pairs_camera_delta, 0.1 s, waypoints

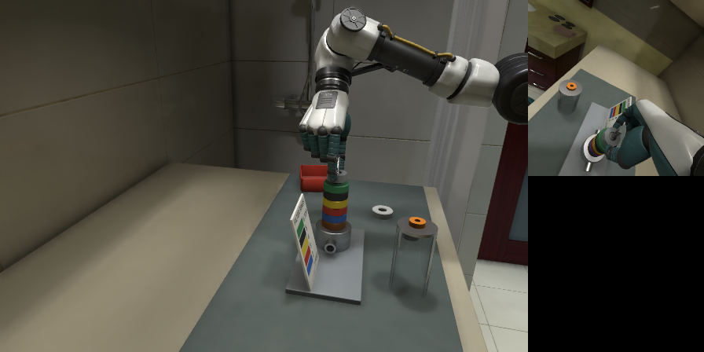R 129 -12 686, 12 94 32, -41 34 -85, 18, tips 15 24 124, 15 70 126, 6 45 62, -10 42 56, -22 42 51. Base. Camera 410, -1 -93 -37

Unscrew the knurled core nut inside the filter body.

position x=+1 y=-1 z=+0 rotation rx=+0.1 ry=+17.6 rz=+6.9 grip=+7 thumb thumb_x=+0 thumb_y=-5 thumb_z=+0 index index_x=+0 index_y=+6 index_z=+0 middle middle_x=+0 middle_y=-1 middle_z=+3 ring ring_x=+0 ring_y=-1 ring_z=+1 little little_x=+0 little_y=-1 little_z=+2 | base forward=+0 left=+0 turn_left=+0.1
